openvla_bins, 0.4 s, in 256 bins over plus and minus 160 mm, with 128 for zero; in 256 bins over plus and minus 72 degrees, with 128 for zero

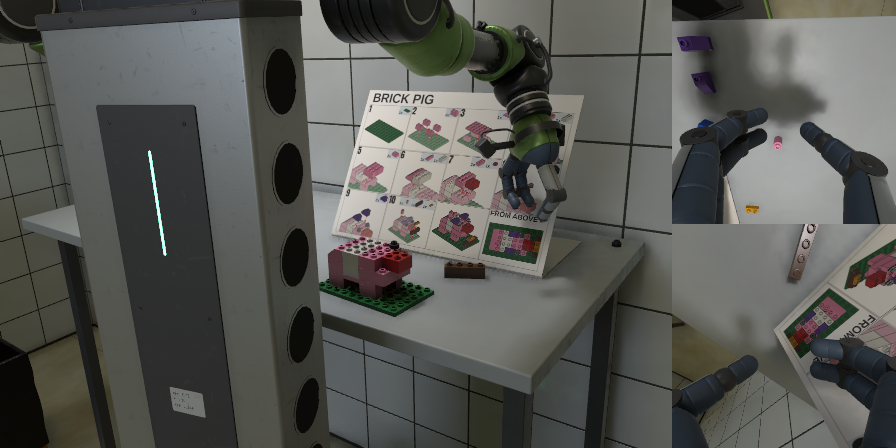R 297 -15 934, 10 92 38, -21 -36 91, 45, tips 0 -32 130, 12 31 130, -12 30 131. L -209 -43 1145, 5 95 31, -71 -18 68, 32, tips 0 25 146, 12 -24 147, -12 -24 147. Base. Camera 1138, -6 -95 -31

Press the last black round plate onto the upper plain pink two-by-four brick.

156 132 111 141 179 144 91 128 128 128 128 128 128 128 128 128 128 128 128 128 128 128 64 128 128 128 128 128 128 128 128 128 128 128 128
